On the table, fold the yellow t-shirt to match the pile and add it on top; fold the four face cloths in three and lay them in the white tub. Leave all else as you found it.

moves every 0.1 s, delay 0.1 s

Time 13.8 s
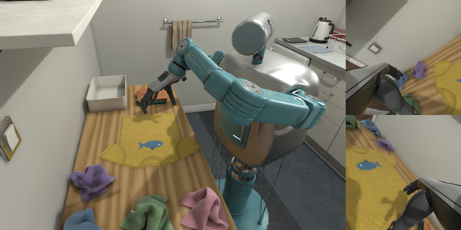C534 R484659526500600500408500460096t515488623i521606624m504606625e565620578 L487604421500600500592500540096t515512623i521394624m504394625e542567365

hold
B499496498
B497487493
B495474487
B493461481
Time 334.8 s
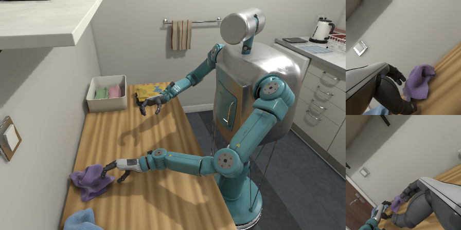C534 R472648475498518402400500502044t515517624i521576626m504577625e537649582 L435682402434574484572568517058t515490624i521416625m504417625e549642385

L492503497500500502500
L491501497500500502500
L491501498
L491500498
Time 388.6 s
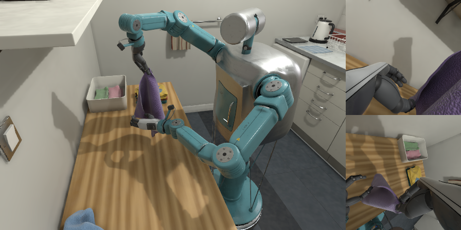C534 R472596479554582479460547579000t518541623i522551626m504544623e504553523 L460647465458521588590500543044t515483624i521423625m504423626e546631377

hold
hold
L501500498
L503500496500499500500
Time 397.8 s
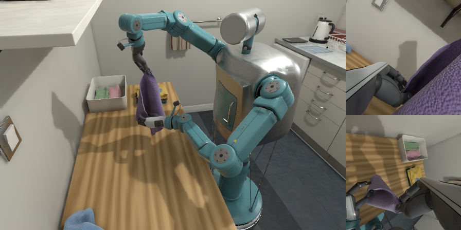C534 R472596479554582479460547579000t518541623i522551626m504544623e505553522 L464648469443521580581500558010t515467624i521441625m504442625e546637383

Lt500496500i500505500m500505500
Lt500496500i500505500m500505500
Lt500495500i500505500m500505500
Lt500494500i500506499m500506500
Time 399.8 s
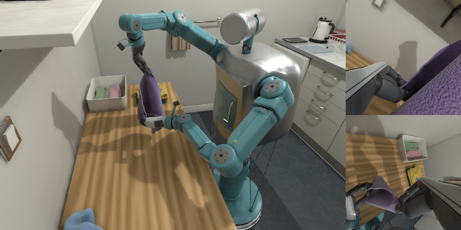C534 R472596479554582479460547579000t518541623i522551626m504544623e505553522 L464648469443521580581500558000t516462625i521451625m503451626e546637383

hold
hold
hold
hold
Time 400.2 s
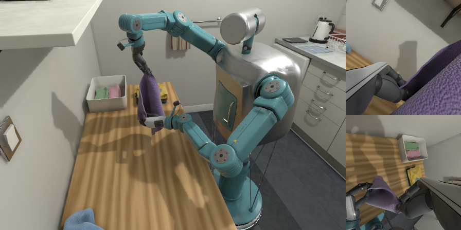C534 R472596479554582479460547579000t518541623i522551626m504544623e505553522 L464648469443521580581500558000t516462625i521451625m503451626e546637383

hold
hold
hold
hold
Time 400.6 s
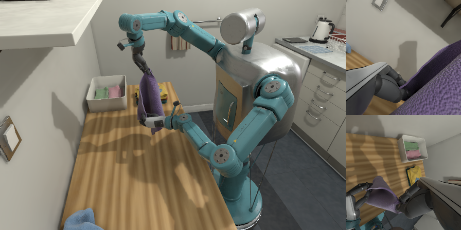C534 R472596479554582479460547579000t518541623i522551626m504544623e505553522 L464648469443521580581500558000t516462625i521451625m503451626e546637383

hold
hold
hold
R500501502500498502500 L500500497500503501500
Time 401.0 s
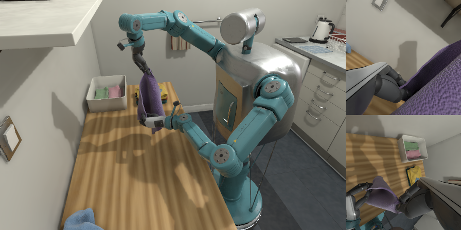C534 R472596479554582479460547579000t518541623i522551626m504544623e505553522 L464648469443521580581500558000t516462625i521451625m503451626e546637383

R500502505499495503500 L501499493499507502500
R500503507499491505500 L503498489498510503500
R499504508499490507500 L504498488498512503500
R499504508499489507500 L504498487498514503500i496528484
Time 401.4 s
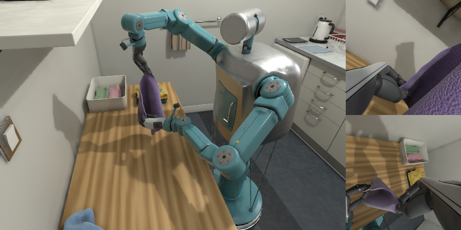C534 R472597481552584483452545575000t518541623i522551626m504544623e505551527 L465648466450520584586503551000t516461625i521450625m503451626e548635378

R499504508499489507500 L503497487498514503500
R499504507499489507500e506490517 L503497487498514503500e508489485
R500503507498489507500 L503497487498513503500e506489487
R500503506499489507500 L503496487496512502500e504486488
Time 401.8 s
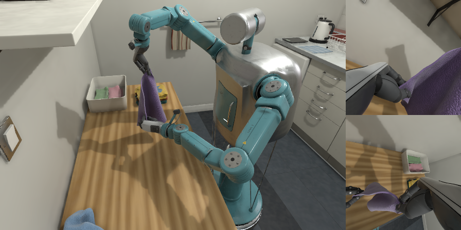C534 R471599484545589489436540565000t517541624i522551626m504544623e506547534 L467647461467521592594508532000t516461625i522450626m503451626e552630371

R499504505499490507500 L503495489494512500500e500482489
R499504505499491506500 L502494490493512499500e496475489
R499504505499491506500 L503494490492511499500
R499504504499491506500 L502493490490510499500
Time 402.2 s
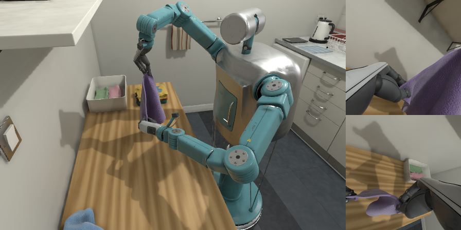C534 R471601487537593494423534554000t517541624i522551626m504544623e508545540 L469645456483528595598511514000t515461625i522450626m503451626e552623366

R500504504498491505500 L502492490490510499500
R500504504498491505500 L502491491490510499500
R499504504499491506500i495470483 L502492491490510499500e496479497
R499504502499491506500 L502491491490510499500e497484498
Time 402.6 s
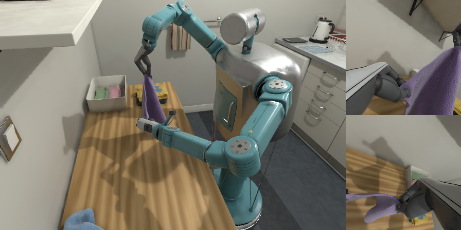C534 R470603489530595497414528542000t517541624i522551626m504544623e509545546 L470643452498541591599511498000t515460625i522449626m503451626e549611363

R499504501499491506500 L503491491490510498500
R500503501499491505500 L503491492489507498500
R500503501499492505500 L503491494488504499500m503517490
R500504501499492505500 L503490494487502500500
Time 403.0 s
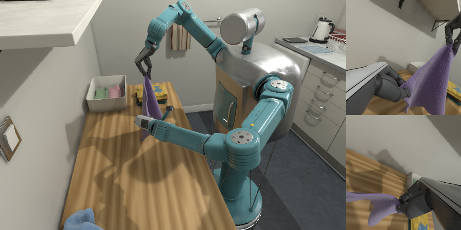C534 R469604490522598499407521530000t516541624i522551626m504544623e510545551 L472639448510555583598507484000t515460625i522449626m503451626e548602362

R500504500499492505500 L503490494486501500500
R500503500499492505500 L503490494486500499500
R499503500499492505500 L504490494486499499500
R499503500499492505500 L504490493486499500500
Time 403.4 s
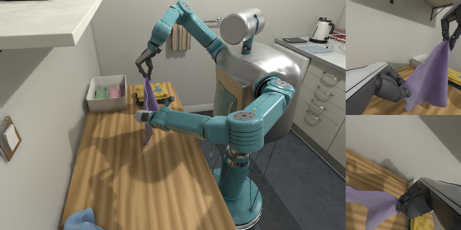C534 R469606490514599500403514518000t516541624i522550626m504544623e510545555 L473636445511570571598503481000t515460625i522449626m503450627e547586363

R500504500499493505500e503499507 L503490494486500500500e500459513
R500503500499493505500 L503490494486500499500e500460516
R500503500499492505500 L504489494485499499500e502468513
R500503500499492505500 L504489494485499500500e503475511
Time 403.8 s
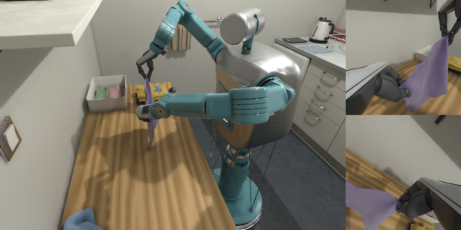C534 R468608490507600500400507507000t516541624i522550626m504544623e511545558 L475632441511583555598499482000t515459625i522449626m503450627e547569368

R500503500499492505500 L503489494486499500500e503479510
R499503500499492505500 L504488494487497502500e505480509
R499503499499492505500 L505488493488495504500e509480506
R500503498499492505500 L505488493490494505500e510483504
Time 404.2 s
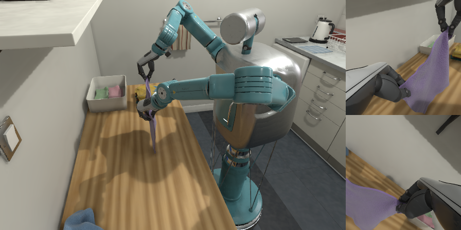C534 R468609490500600499400500495000t516541624i522550626m504544623e512546561 L476628438508592537599497486000t515459624i522449626m503450627e549559372

R500503497499491505500 L505487493490493506500e509487503
R500503497499491505500 L505487493490493506500e508491501
R501503496499491505500 L505486494490493507500e507494499
R501503495499492505500 L505486493490493507500e506496498
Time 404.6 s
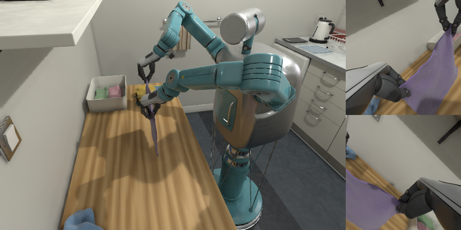C534 R468610488492600497402492483000t516541624i522550625m504544623e512548564 L478622434497597523600504495000t515459624i522449626m503450627e553553373

R500503494499492506500 L505485493490493507500e505497498
R500504494499491506500 L505485493490493506500e503497500
R500503494499491505500 L505485493490493506500e503494503
R500502495499493504500 L504488494492494505500e503492505
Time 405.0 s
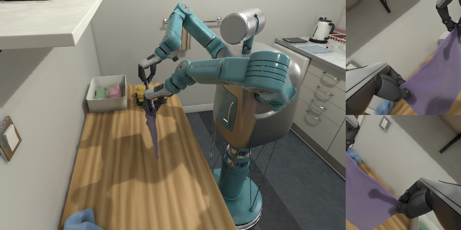C534 R467612486484599495406484471000t516540624i522550625m504544623e511550566 L480616430485599508599515505000t515459624i522449626m503450627e555552373

R500501497499496503500 L503492496495496504500e503492505
R500501498499498501500 L501497498
hold
R500500500 L500500500
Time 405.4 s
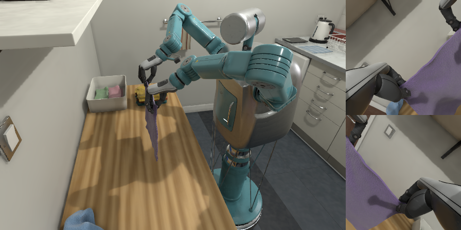C534 R467612484481598492409479464000t516540624i522549625m504544623e511551567 L481612428479598499597521509000t515459624i522449626m503450627e557549374

L500500500499500500500
hold
hold
hold
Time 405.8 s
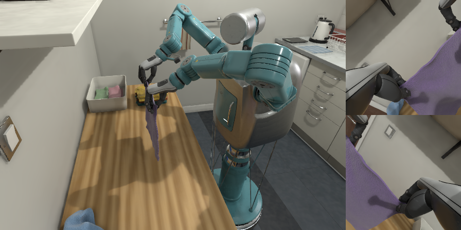C534 R467612484481598492409480464000t516540624i522549625m504544623e511551567 L481612428479598498597521509000t515459624i522449626m503450627e557549375

hold
hold
hold
hold
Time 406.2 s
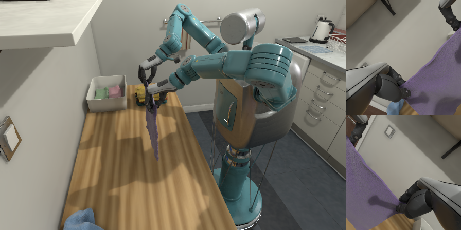C534 R467612484481598492409480464000t516540624i522549625m504544623e511551567 L480612428479598498597521509000t515459624i522449626m503450627e557549375

R503502501501499500500 L504504501500500499500
R507505502501499499500 L508508502501500498500
R509508503501500498500 L510513502501500497500
R509510502501500497500 L510516502500500496500
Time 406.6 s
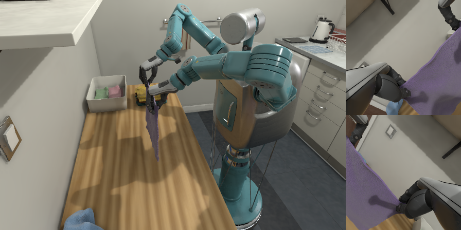C534 R469613485482598493409480464000t516540624i522549625m504544623e511551568 L482614429480598498598520509000t515459624i522449626m503450627e556549374

R507512502502500496500 L507517501500500495500
R504513502502500496500 L505516501500500495500
R502513501502500496500 L503516501501499496500
R501513500501500496500 L501516500501499496500
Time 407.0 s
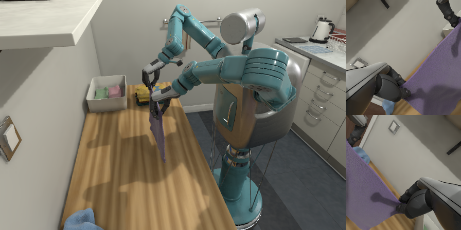C534 R472618486487599495408486464000t516540624i522549625m504544623e509552567 L486621429486599499599514509000t515459624i522449626m503450627e554551374

R497514499502500496500 L497516499500500495500e492504503
R492514498502499496500 L492515498500500495500e491504505
R488514497502499496500 L488514497501500495500e490506504
R487514497501500496500 L487513497501500495500
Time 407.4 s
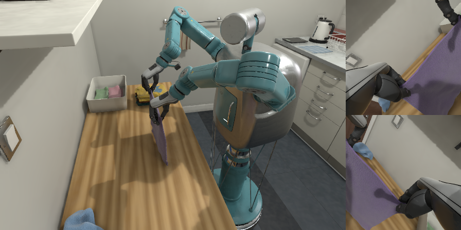C534 R471624485493600498407492463000t516541624i522550625m504544623e507555565 L485628429493600499599507510000t515459624i522449626m503450627e551553375

R486511496501500497500 L486512496
R485510496 L485511496500500498500
R485509496501500499500e495504491 L485509496e491512499
R484509497500500499500e495504491 L484508496500500499500e491516497
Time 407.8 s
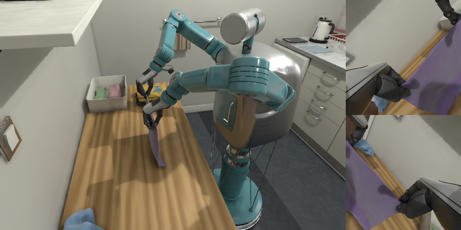C534 R465629484497600500407497463000t516541624i522550625m504544623e504558561 L479633427498600500600502510000t515459624i522449626m503450627e546557377

R484509496500500499500 L484508495500500499500
R484509496500500499500 L484509496500500499500
R485509496 L485510497
R485510496 L485511496
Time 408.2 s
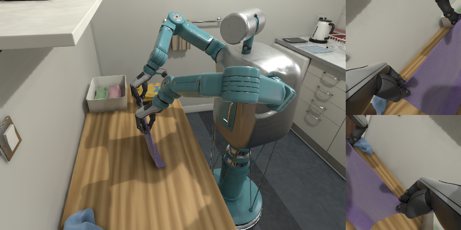C534 R458633482499600500407499463000t516541624i522550625m504544623e501560558 L472637426500600500600500510000t515459624i522449626m503450627e542562377

R485511496 L484512496
R484512496 L484512496
R484513497 L485512496
R486513497e492517495 L486513497
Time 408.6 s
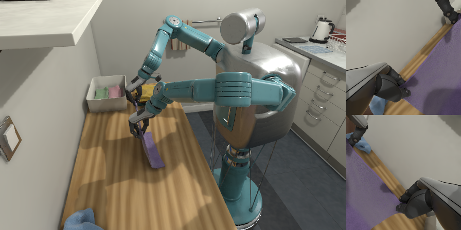C534 R451638481499600500407499463000t516541624i522550625m504544623e498564555 L465642424501600500600499510000t515459624i522449626m503450627e538567378

R489513497e493516496 L489514497
R491514499e495512497 L491514498
R495514499500499501500e496510498 L496515499500500501500e497512499
R500516500499499503500e498506500 L501516500500500503500e499517493
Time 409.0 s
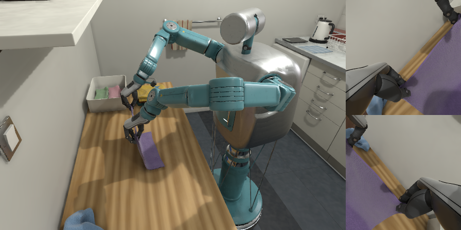C534 R446644480499600500407499463000t516541624i522550625m504544623e495570553 L460648423501600500600499510000t515459624i522449626m503450627e535571380

R504516502498500504500e498509505 L505516501500500505500e501517491
R508514502498500505500 L508514501499500506500
R512512504498500505500 L512511503499500506500
R514509504498500505500 L514509504500500505500
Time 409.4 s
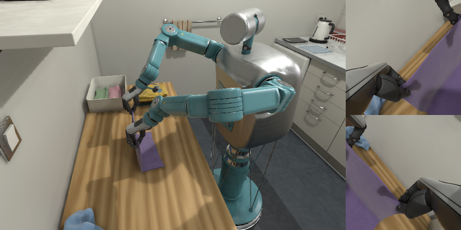C534 R447650480494600498407494463000t516541624i522550625m504544623e494574554 L462654423494600499599506510000t515459624i522449626m503450627e535577377

R510505502 L510505502
hold
hold
hold
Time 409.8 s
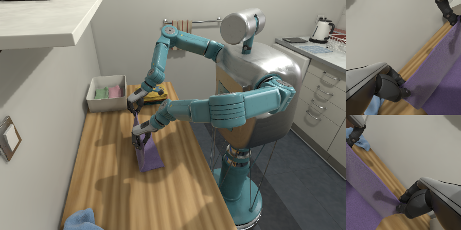C534 R451653481489599496408489463000t516541624i522549625m504544623e494576556 L465656424490599499599510510000t515459624i522449626m503450627e536579375

hold
R509504502499500502500 L507503502499500503500
R517507504498500504500 L514507504499500505500
R519509505498500504500 L517509505499500505500
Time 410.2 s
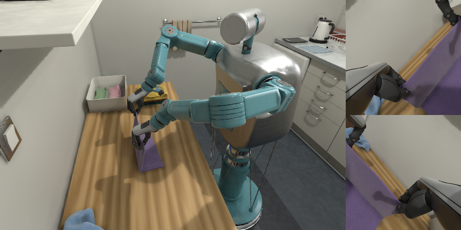C534 R452653481488599496408488464000t516541624i522549625m504544623e494577557 L466657424488599499599512510000t515459624i522449626m503450627e537580375

R516509504499500504500e500507505 L516509504499500505500e501508497
R515510504499499503500e500507505 L515510503500500504500
R515511504499499503500e500509505 L515511503500500503500
R514512504499500503500e499511503 L515512504500500503500
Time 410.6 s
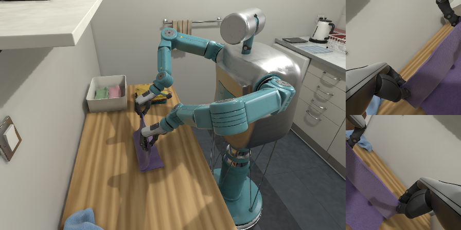C534 R460657483483598493409481464000t516540624i522549625m504544623e494581560 L473661426481598498598519509000t515459624i522449626m503450627e538584372

R513512503499500503500e498512501 L514513504500500503500
R513513503499500503500e498512502 L513514503500500502500
R513513503499500502500e499512502 L513513503499500502500
R514513504e500516504 L514512503
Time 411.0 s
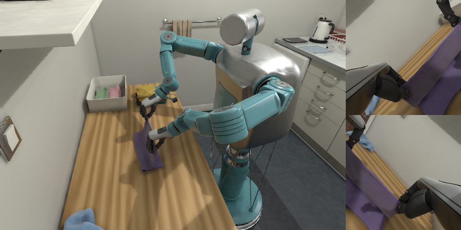C534 R465663484478597492410477464000t516540624i522549625m504544623e494586561 L479666428477597498597523510000t515459624i522450626m503450627e538589371

R514514504e501521506 L513514503500500500500
R511514503501500498500e501517504 L511514503501500498500e502515498
R508512502502500496500e500508500 L509513503500500495500e503516497
R500509500503500493500e499499496 L501509500500500492500
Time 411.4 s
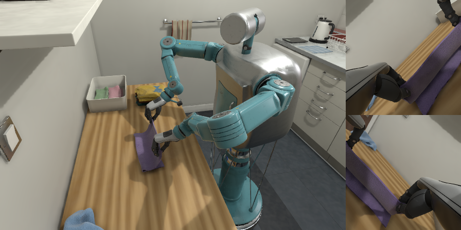C534 R471668486479597492409477464000t516540624i522549625m504544623e494593563 L484672429477597498597523509000t515459624i522450626m503450627e538594371

R492506498504500489500e498490493 L491505497501500489500
R487504496505500488500 L486503497502500487500
R486504496505500488500 L487503497502500487500
R485504496505499488500 L487503497501500487500
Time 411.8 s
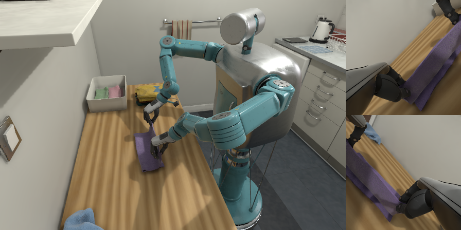C534 R469672485493600498407492464000t516541624i522550625m504544623e493590560 L483675428492600499599508510000t515459624i522449626m503450627e537594372

R485505496505500488500 L488504497501500487500
R485506496504500488500 L488504498502500487500
R485507496504500488500 L488505497502500487500
R485508497505500488500 L488506497501500487500e489495516
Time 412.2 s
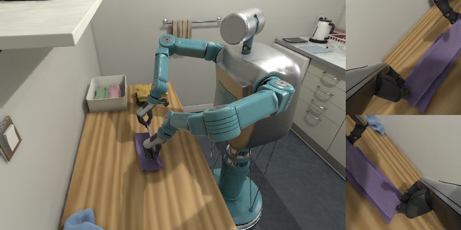C534 R464674484511599505408512464000t516541624i522550626m504544623e492587554 L478677427511599501599489510000t515459624i522449626m503450627e534591376

R486509496505500488500 L488506497501500487500e489499516
R487510496505500488500 L489507498501500487500
R488511496505500488500 L490508498501500487500
R489511497505500488500 L491508498502500487500
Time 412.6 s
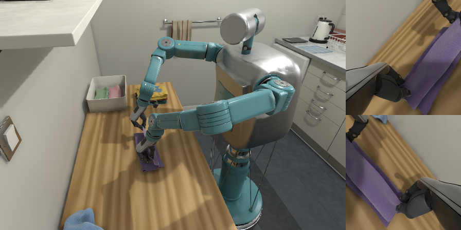C534 R458678482528595512411531465000t516541623i522550626m504544623e491590546 L474679426531595502595469509000t515459624i522449626m503450627e529591383

R491512498505500488500 L493508498502500488500
R494510498504500491500 L495507499501500490500
R497507499502499494500 L497505500500500493500
R499504500501499497500
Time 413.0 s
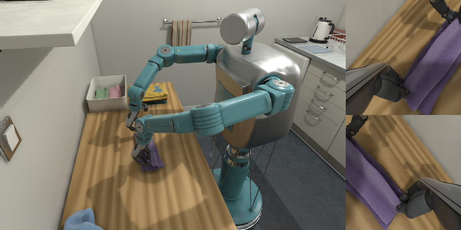C534 R455682481544588517418547468000t516541623i522550626m504545623e490598537 L471682426547588505588453509000t515459624i522449626m503450627e526597389

R499501500501500499500 L500501500500500499500
R500500500 L500500499
hold
hold
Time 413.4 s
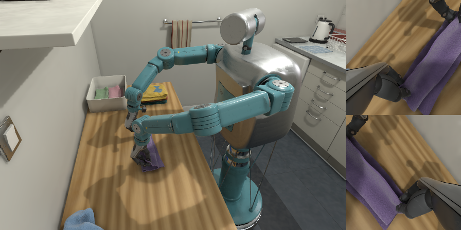C534 R455683481546587519420550468000t516541623i522550626m504545623e490599535 L471683426550587505586450509000t515459624i522449626m503450627e525599391

hold
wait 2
Rt503525487i497480490m501499498e501496499 Lt503472485i497519490m502509493
R499499500499500501500t500500498i499503498m500514501 L500499500500500501500t501498497i499497499m501489500
Rt499480501i499520501m500527503 L499499500t500520500i499481500m501478498
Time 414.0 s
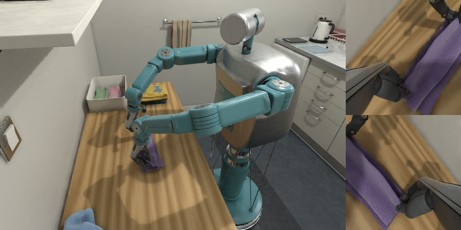C534 R455683481546587519419550468000t516541623i522551626m504545623e490599535 L471683426549587505586450509000t516458624i522448626m503449627e525599391

R499499500499500501500t499475501i499523499m500524502 L499499499500500501500t499525501i499477499
R498499500499500502500t498476502i499520499m500520501 L499499500500500502500t500524501i499479499m500484499
Rt499490500i500509499m500509500 L499498499t500510500i500491499m500493500
R500499500500500501500t500498500i500502500m500504500 L500498500500500501500t500502500
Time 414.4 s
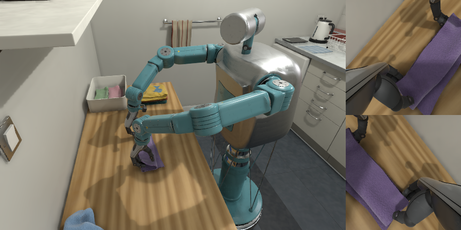C534 R454683481544588517418548467037t515520624i521574625m504571625e490598536 L471683425548588505587452509038t515480624i521426625m504428625e526598390

R499499500500500501500i500499500 L499499500500500501500i500501500
R499499500499500501500t500501500 L499499499500500502500t500499500
R499499500499500501500
hold
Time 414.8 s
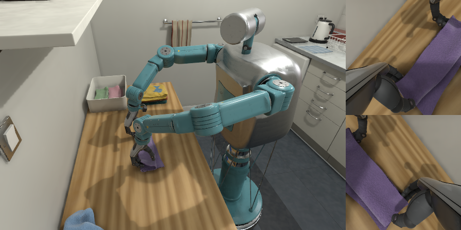C534 R454682481543589517418546467042t515518624i521576625m504575625e490597536 L470682425546589505588454509042t515482624i521424625m504425625e526597389

hold
hold
R497500501499500502500 L497500497499500502500
R493499502499500504500 L493499493499501504500
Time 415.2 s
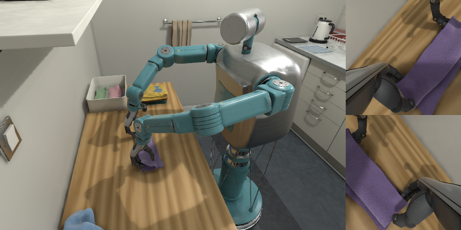C534 R453682481542589516417545467042t515518624i521575625m504575625e490597536 L470682425545589505589455509042t515482624i521425625m504425625e526597389

R489497503498500506500 L490497490499501506500
R488495502497500507500 L488495490499500508500
R489492501497500508500 L488493493499500509500e502490496
R490490499497500509500 L490491496499500509500e503489495
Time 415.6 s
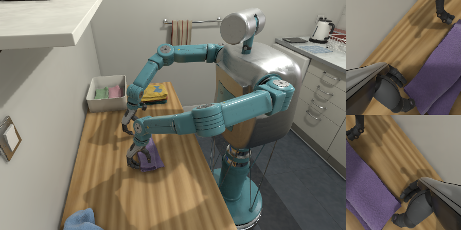C534 R448681482534593513413536466042t515518624i521575625m504575625e490596539 L465681421536593503593464509042t515482624i521425625m504425625e527596387

R492487497496501510500 L491486499499500510500e505487493
R495484495496501510500 L494484501499500511500
R500484494497500508500 L498484505500500509500
R505486494498500505500 L502486508500500505500
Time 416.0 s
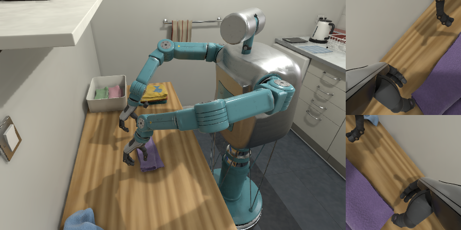C534 R445675480520598508409522465042t515518624i521575625m504575625e490591542 L461675421522598501597478509042t515482624i521425625m504425625e528591385

R506490494498500503500 L504490509500500503500
R506494496 L504494508
R504497498 L503498504
L501499501500500500500
